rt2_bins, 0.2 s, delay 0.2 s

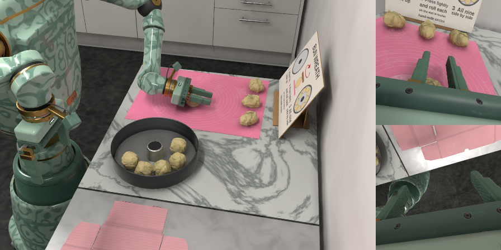R 343 -418 308, 0 0 -100, 0 -100 0, 110. L 540 228 40, 97 9 -21, 9 -100 0, 30. Base. Camera 794 -999 964, -20 74 -64, 97 26 0

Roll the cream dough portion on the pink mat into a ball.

0 128 128 128 128 128 128 0 93 130 132 128 128 128 185 128 128 128
